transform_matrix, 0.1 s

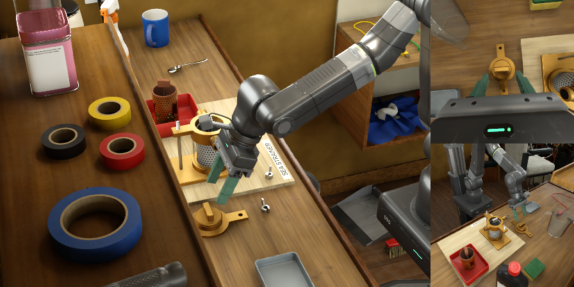R 613 -77 995, 41 -5 -91, -10 -99 0, 61. Base. Camera 1020 1000 1959, -28 -75 -59, -93 37 -3
matrix: 0.904 -0.104 0.415 0.613 -0.094 -0.995 -0.047 -0.077 0.417 0.003 -0.909 0.995; gripper: 0.061
base: 0.000 0.000 0.000

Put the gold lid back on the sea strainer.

matrix: 0.903 -0.102 0.416 0.614 -0.093 -0.995 -0.042 -0.076 0.419 0.000 -0.908 0.984
